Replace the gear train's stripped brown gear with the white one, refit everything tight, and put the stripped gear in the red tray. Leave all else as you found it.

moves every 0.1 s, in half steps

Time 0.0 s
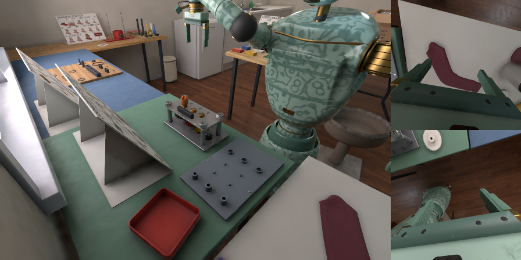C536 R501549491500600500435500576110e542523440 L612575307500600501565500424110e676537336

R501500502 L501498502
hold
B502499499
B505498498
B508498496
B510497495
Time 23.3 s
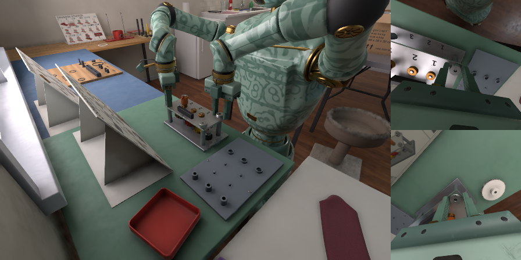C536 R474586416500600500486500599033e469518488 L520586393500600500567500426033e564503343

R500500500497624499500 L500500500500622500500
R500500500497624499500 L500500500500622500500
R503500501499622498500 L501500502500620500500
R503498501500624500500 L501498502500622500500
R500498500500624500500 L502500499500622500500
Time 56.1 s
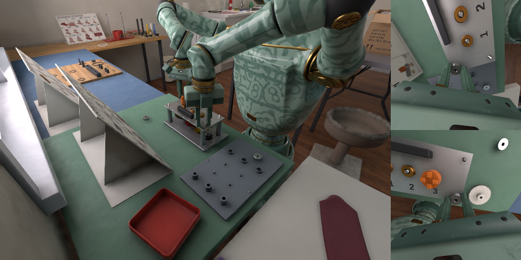C536 R488587429501600500409501541024e469515497 L505586379500600500598500517024e562499348

hold
R502498499498550501510 L503500501500552500510
R502498499498600501508 L503500501500602500500
R502498499500622500500 L503500501500624500500
R501500502500624500500 L500500500500624500500
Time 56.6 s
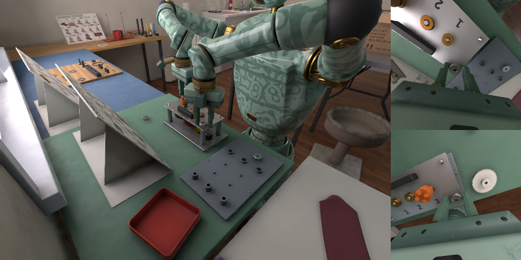C536 R488586429500600500445500584032e469516497 L505586379500600500592500461034e562505342

R501500502499624498500 L501500502500622500500
R501500502499622498500 L500498500500620500500
R501500502499622498500e496508502 L500498500500620500500
R500500500500624500500 L500500500500622500500
R502498499500624500500 L501500502498622501500
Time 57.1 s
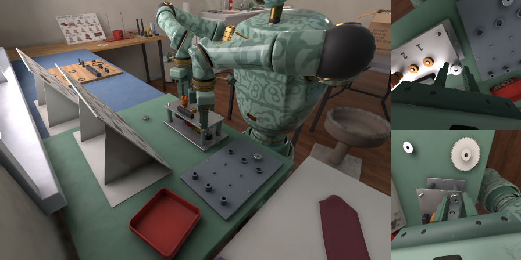C536 R488586429500600500561500580032e468518498 L505586379500600501496501400034e561518335

R503498501499624498500 L500500500498622501500
R501500502497624499500 L501498502499620498500
R501500502498622501500 L500498500499620498500
R503500501500624500500 L500500500500622500500
R502498499499624498500e497510499 L502500499498622501500
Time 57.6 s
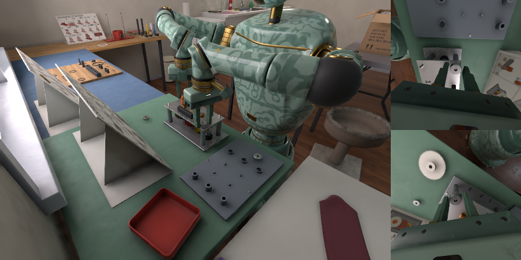C536 R489586429500600500598500479032e467523498 L505586379500600500409500459034e560530333

R500500500499624498500 L503500501498620501500
R501500502500622500500 L501498502500620500500
R501500502500624500500 L500500500500622500500
R502498499500624500500 L500500500500622500500
R500498500499624498500 L501500502498620501500
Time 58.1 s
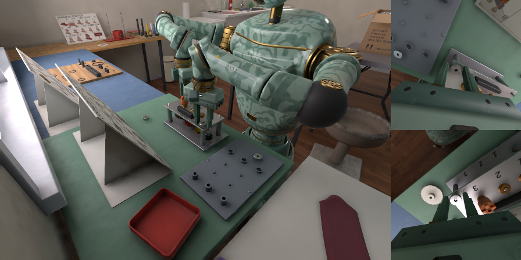C536 R488586429500600500525500403032e466526498 L505586379500600500422500563034e559541332

R501500502497622499500 L501500502498620501500
R501500502498624501500e497514499 L500500500498622501500e492548506
R503500501500624500500 L500498500500622500500
R502498499499622498500 L503500501500620500500
R500498500499608498487 L501500502498604501487e498516505
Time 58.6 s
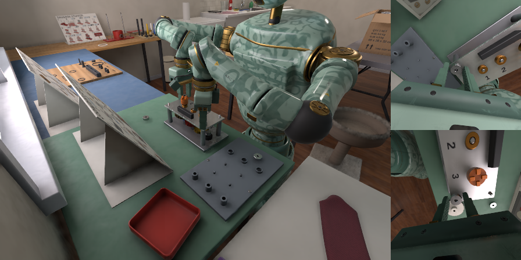C536 R488586429500600499424500435032e464531498 L505586379500600501520500598032e557552333

R500500500500524500500 L501500502500522500500
R502500499501434502500 L500498500500432500500
R501500502503386501500 L502498499500386500500
R501500502502376499495 L502498499500376500493
R501500502500376500500 L503498501500376500504
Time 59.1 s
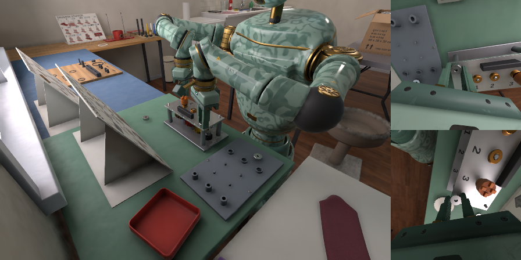C536 R489586429500600500481500402023e465529498 L505586379499600500455500589025e558544332

R500500500501376502500 L501498502502374499500
R500500500501376502500 L501498502502376499500
R500500500501376502500 L501498502502378499500e504458503
R500500500501376502500 L501498502502378499500
R500500500501376502500 L501498502500376500500
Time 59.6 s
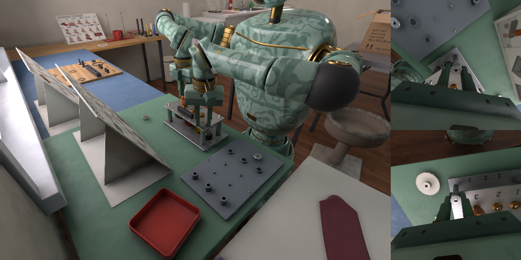C536 R488586429500600500580500441023e466525498 L505586379500600500400500498025e560532332

R500500500501376502500 L501498502500376500500
R500500500501378502500 L501498502500378500500
R502498499501376502500 L501498502500376500500
R502498499501376502500 L501498502500376500500
R502498499501376502500e505480497 L501498502501378502500
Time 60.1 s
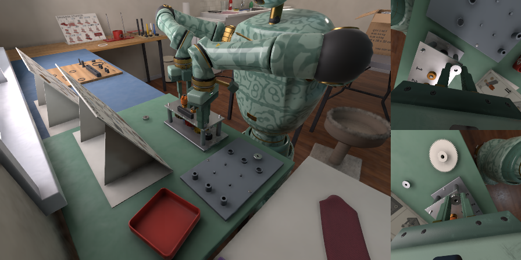C536 R488586429500600500589500546023e467521498 L505586379500600500459500409025e561520335

R502498499501376502500 L501498502501378502500
R502498499501376502500 L501498502501376502500
R502498499500376500500 L503498501500376500500
R503498501500376500500 L503500501500376500500
R503498501501376502500 L504500503500376500500
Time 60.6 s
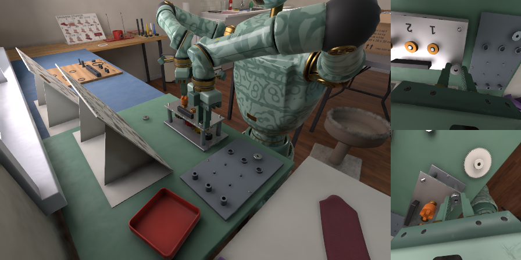C536 R488586429500600500508500600023e468517498 L505586379500600500556500417025e562508341

R503498501501378502500 L503500501500378500500e500470522
R503498501501376502500 L503500501500378500500e500488509
R503498501501376502500 L503500501500378500500
R503498501501384502500 L503500501500386500500
R503498501501426502500 L503500501500426500500
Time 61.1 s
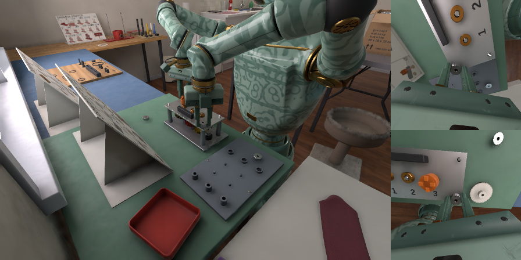C536 R488586429500600499415500552023e469515498 L505586379500600500599500511025e562500347

R503498501500472500500 L503500501500472500500
hold
hold
R503498501500550500510 L504500503500550500510
R503498501500600500500 L504500503500600500508
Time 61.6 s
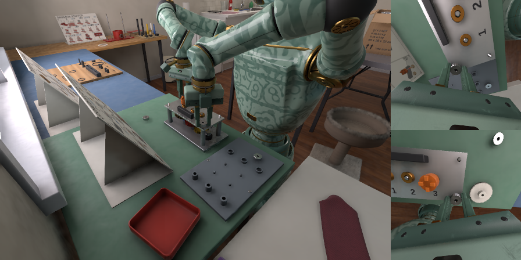C536 R488586429500600499421500561033e469515498 L505586379500600500600500502034e562500347

R503498501500624500500e497506499 L503498501500624500500
R501500502499624498500 L500498500500624500500
R500500500499624498500 L500500500500624500500
R500500500499624498500e498504501 L500500500500624500500
R501500502499622498500 L500498500500622500500
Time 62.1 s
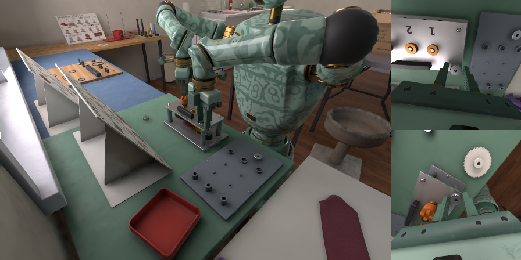C536 R488586429500600500520500598033e468517498 L505586379500600500544500410033e562513338

R501500502499624498500 L500498500500622500500
R501498502500624500500 L500498500500622500500
R502498499500624500500 L500500500500624500500
R502500499498624501500 L500500500498624501500
R500500500498624501500 L500500500498624501500
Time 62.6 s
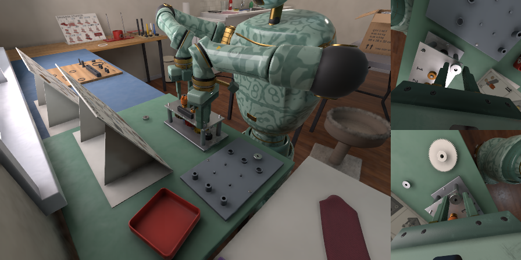C536 R488586429500600500597500524033e467520498 L505586379500600500439500421033e561525333

R501500502499624498500 L501500502500622500500
R501498502499624498500 L503500501499622498500
R500500500500622500500 L503500501498622501500
R500500500500622500500 L501500502498622501500
R503500501500624500500e497510499 L500500500500622500500
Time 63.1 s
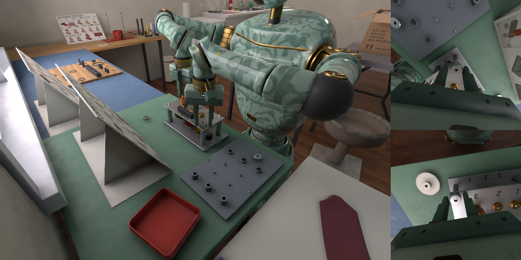C536 R488586429500600500564500424033e466525498 L505586379500600500402500520033e559537332

R501498502498624501500 L500498500500624500500
R503498501498624501500 L500498500498624501500e493550504
R500500500499624498500 L501500502498624501500
R500500500499624498500 L500500500498622501500
R500500500499624498500 L500500500498622501500
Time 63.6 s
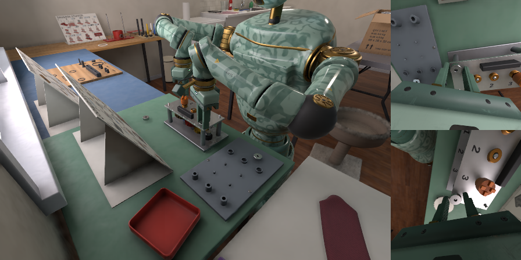C536 R488586429500600500459500409033e465529498 L505586379500600500475500597033e558549333

R503500501500624500500 L503500501498624501500e495528507
R501498502500608500487 L501500502499608498487e497510504
R502498499500526500500 L501498502499524498500
R502498499500434500500 L500498500500434500500
R502498499500384500500 L502498499501384502500
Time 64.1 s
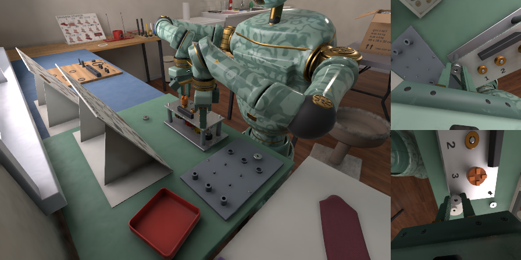C536 R488586429500600500439500420025e465531498 L505586379500600500497500600024e557549333

R502498499500374500493 L503498501500376500500
R503498501501374502504 L503498501500374500495
R503498501501374502500e505474502 L503498501500374500500
R503498501501376502500 L503498501502378499500
R503498501501376502500 L501498502502378499500e505460502
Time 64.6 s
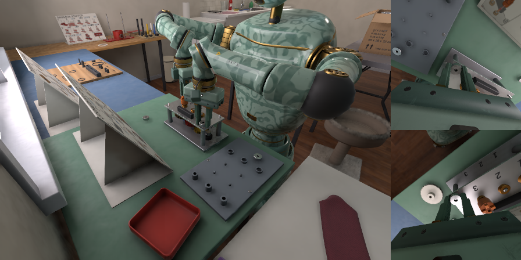C536 R488586429500600500547500411025e466526498 L505586379500600500408500540024e560536332

R503498501501378502500 L501498502500378500500
R503498501503376501500 L501498502500376500500
R503498501503376501500 L501498502500376500500
R503498501501378502500 L501498502500378500500
R503498501500378500500 L501498502500378500500
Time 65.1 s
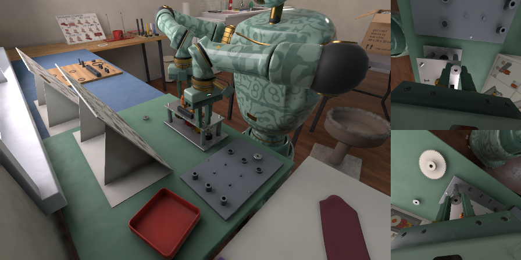C536 R488586429500600500600500492025e467522498 L505586379500600500417500444024e561524334

R503498501501376502500 L501500502501378502500
R503498501501376502500 L501500502501378502500
R503498501501378502500 L501500502500378500500
R503498501501376502500 L501500502500376500500
R503498501501376502500 L501500502500378500500
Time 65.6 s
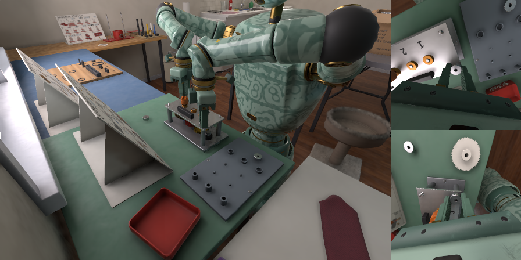C536 R488586429500600500551501586025e468519498 L505586379500600500515500401024e562512338

R503498501503376501500 L501500502500378500500
R503498501503376501500 L503500501500376500500
R503498501500378500500 L503500501500378500500e502470521
R501498502500376500500e506484499 L503500501500376500500e501486511
R501498502503376501500 L503500501500376500500e501482515
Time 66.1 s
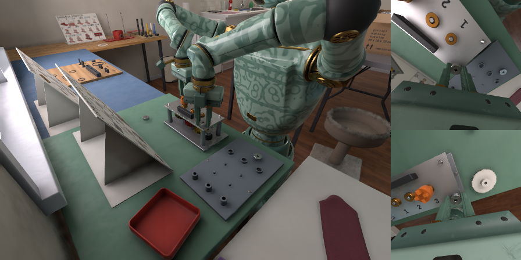C536 R488586429500600499435501576025e469516498 L505586379500600500598500481024e562503344

R501498502501384502500 L503500501498384501500
R501498502501426502500 L503500501498426501500
R502498499501470502500
L503500501500496500500
hold
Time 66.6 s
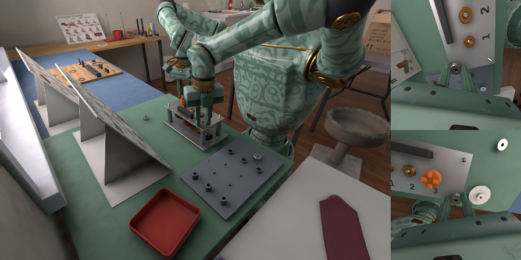C536 R488586429500600500409500541025e470514498 L505585379500600500597500525024e562499348

R502498499500508500510 L503500501500510500510
R502498499500550500508 L503500501500552500500
R501498502500596500500 L503500501500596500500
R500500500500618500500 L500498500500618500500
R501500502500624500500 L500498500500624500500
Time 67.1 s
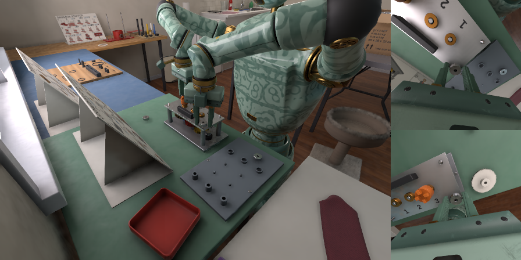C536 R488586429500600500455500589033e469515498 L505586379500600500591500458034e562505343

R501500502500624500500 L500498500500624500500
R500498500497624499500 L500500500500622500500
R500498500497624499500e498506501 L500500500500622500500
R501500502499624498500 L500500500500624500500
R503500501500622500500 L503500501500622500500
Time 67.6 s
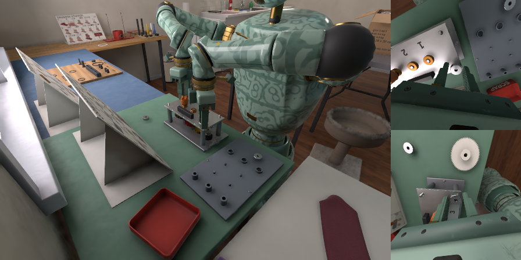C536 R488586429500600500552500586033e468518498 L505586379500600500513500401034e561518336

R502500499500624500500 L500500500500622500500
R502498499499624498500 L500498500498624501500
R501498502497624499500 L500498500498624501500
R501500502498624501500 L501500502500624500500
R501500502500622500500e498508496 L501500502500622500500
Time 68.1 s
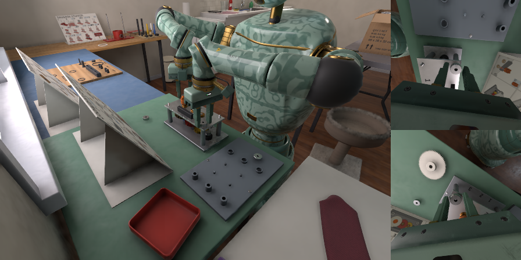C536 R488586429500600500598500480033e467522498 L505586379500600501411500455034e560530332

R500500500499622498500 L502500499498622501500
R502498499499624498500 L502500499498624501500
R503498501500624500500 L501498502498624501500
R501500502500624500500 L501500502499624498500e492548502
R501500502499624498500 L501500502497622499500
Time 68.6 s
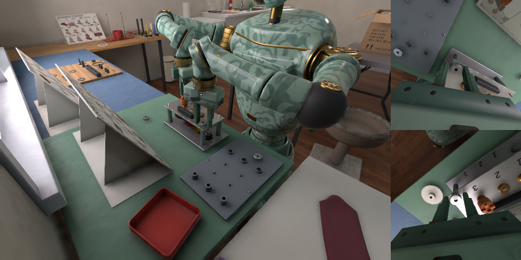C536 R489586429500600500524500403033e466525498 L505586379500600500421500561034e559542332

R500500500499624498500 L500500500498622501500
R500498500500624500500 L500498500500622500500
R502498499500622500500e497510499 L500500500500622500500
R503500501500624500500 L500500500498624501500e496526506
R501500502500606500487 L503500501498606501487e499510503
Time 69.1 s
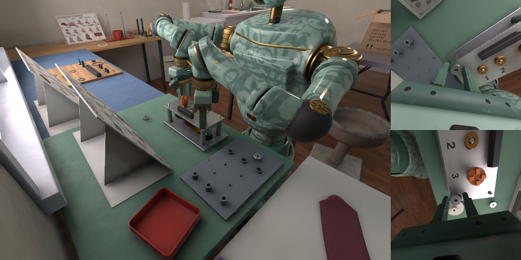C536 R488586429500600500424500435033e465529498 L505586379500600500519500598034e557552334

R501500502500524500500 L503498501500524500500
R500500500500434500500 L500500500500434500500
R502500499500386500500 L500500500500386500500
R502500499500376500495 L502500499500374500493
R502500499501374502500 L503500501502374499504
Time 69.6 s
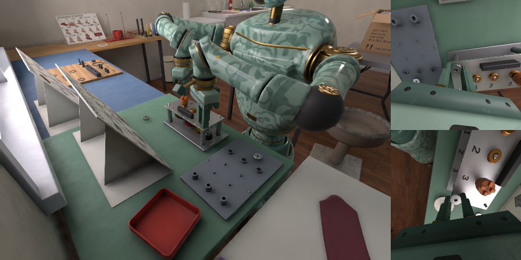C536 R488586429500600500481500402023e465528498 L505586379499600500454500589025e558544332

R503500501501374502500 L503500501502376499500e505458497
R503500501501376502500 L501500502502376499500
R503500501501378502500 L501500502500378500500
R503500501501376502500 L501500502500378500500
R503500501501374502500 L501500502500376500500
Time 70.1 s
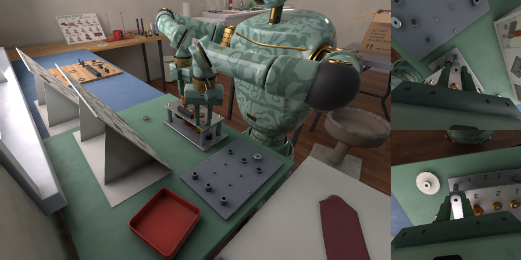C536 R488586429500600500580500440023e466524498 L505586379500600500400500497025e560532332

R503500501503376501500 L501500502500376500500
R503500501503376501500 L501500502500376500500
R503500501501376502500 L501500502501376502500
R503500501500376500500 L501500502501376502500
R503500501503376501500e505480497 L501500502500378500500
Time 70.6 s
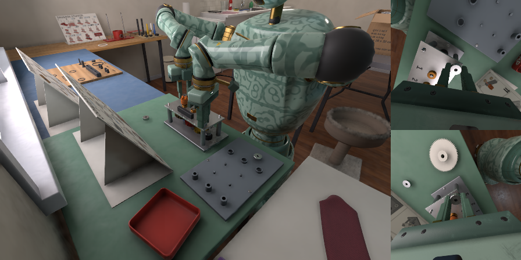C536 R488586429500600499593500536023e467520498 L505585379500600500450500413025e561519335

R503500501501376502500 L501500502500378500500
R503500501501376502500 L501500502500378500500
R503500501501376502500 L501500502500376500500
R503500501501376502500 L503500501500376500500
R503500501501376502500 L503500501500378500500
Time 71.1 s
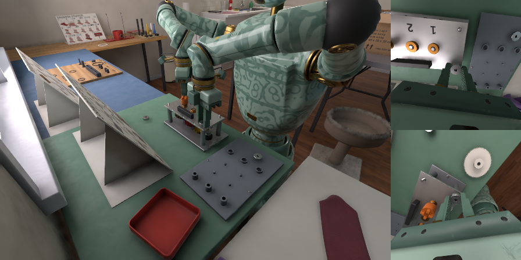C536 R488586429500600499497501600023e468517498 L505585379500600500565500424025e562507341

R501498502503376501500 L503500501500378500500e504472518
R501496502503378501500 L503498501500378500500e504488507
R503496501501378502500 L503498501500376500500e502484513
R502494499501384502500 L503496501498384501500
R501496502501426502500 L503496501498428501500
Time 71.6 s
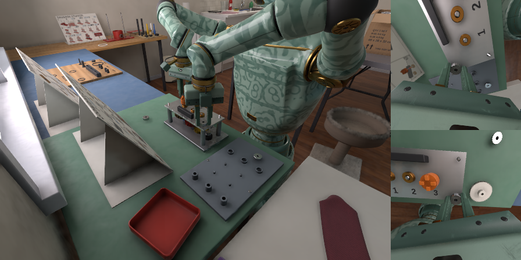C536 R488585429500600500411500546023e469514498 L505585379500600500598500519025e562500347

R500498500500470500500 L503496501500472500500
hold
hold
R501482502 L503482501
R496468502500508500500 L509466500500512500500
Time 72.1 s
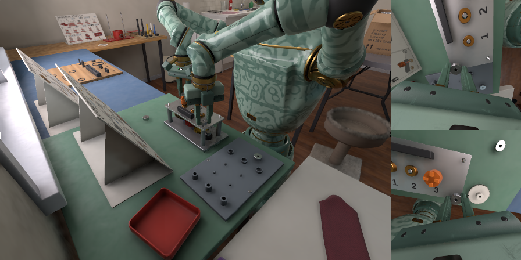C536 R488583429500600500409500542023e470514498 L505583379500600500597500524025e563498348

R479468504500536500500 L526466494500544500500
R460478504500568500500 L546480489500578500500
R445492507500592500500 L557496485500602500500
R437502509500606500500e499506512 L564506484500614500500
R437512509500612500500 L565516483499618498500
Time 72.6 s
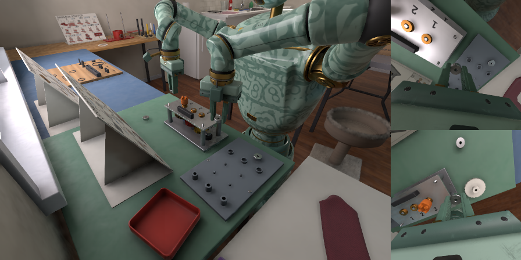C536 R477580430500600500451500587023e470513502 L517580376499600500590501456025e573503336

R443518506500610500500 L563524482499618498500
R450526507498610501500 L559532484499618498500
R454530507498610501500 L555538486499618498500
R459536507498610501500 L554542487499616498500
R461542506500612500500 L552544488500616500500
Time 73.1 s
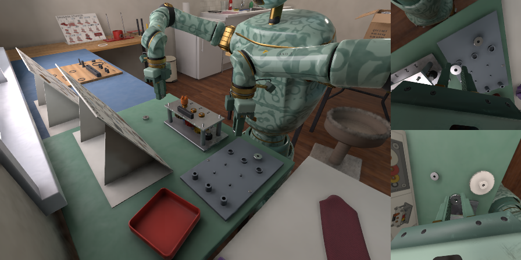C536 R463588432500600500556500583023e468520504 L533590372500600500494500400025e583519324

R464544504500612500500 L546548489500618500500
R466544503498612501500 L538548490498618501500
R473546504498612501500e493528499 L524546495497612499500
R481548503498612501500 L511544499499600498500
R489544501500602500500 L503536501500570500500
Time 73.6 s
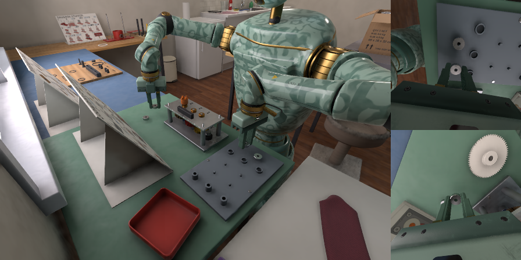C536 R456600433500600500600500505023e465528503 L540601371500600500417500444025e589535319

R496542502500590500500 L500528500500542500500
R501532502498562501500 L500520500500520500500
R503526501498534501500 L501516502
R500518500500514500500
R500514500 L503504501
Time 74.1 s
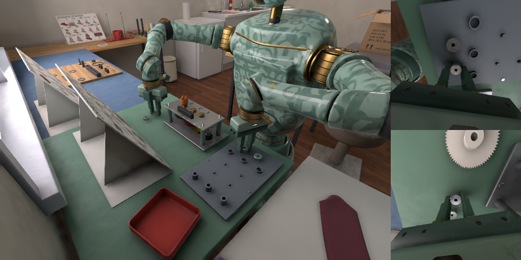C536 R455608433500600500590500457023e464534503 L540606371500600500408500461025e588540318

R501508502 L503504501500500500500
hold
hold
R502500499500500500500
hold
L500500500
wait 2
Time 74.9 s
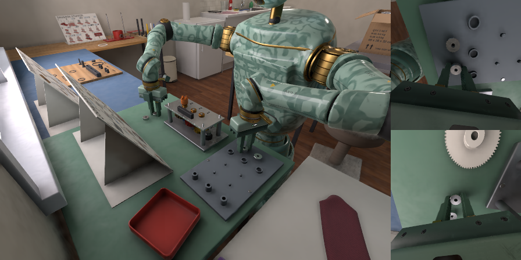C536 R455609433500600500591500458023e464535502 L540606371500600500408500461025e588540318

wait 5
R500500500500500500516 L500498500500500500514
hold
hold
R501500502
hold
R501488502 L503490501
